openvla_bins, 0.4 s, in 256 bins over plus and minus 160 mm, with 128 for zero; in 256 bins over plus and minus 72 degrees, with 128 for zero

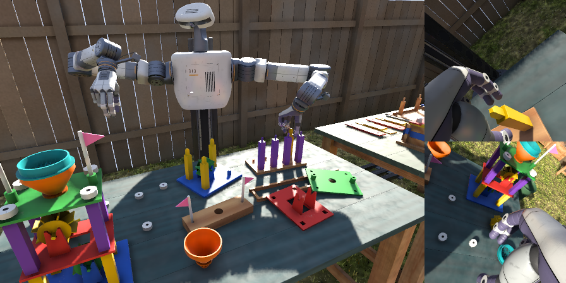R -346 -106 855, 4 92 40, 5 40 -92, 52, tips 15 13 124, 24 80 125, 6 80 125, -10 40 66, -21 39 60. L 350 -42 1085, 4 92 39, 33 36 -87, 43, tips 15 -17 125, 24 -76 126, 6 -76 125, -10 -40 66, -21 -39 59. Base. Camera 529, -4 -92 -40

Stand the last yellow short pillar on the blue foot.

128 128 128 128 128 128 139 128 128 128 128 128 128 128 128 128 128 128 128 128 128 128 128 136 131 128 128 128 116 128 128 128 128 128 128 128 128 128 128 128 128 128 128 128 128 128 128
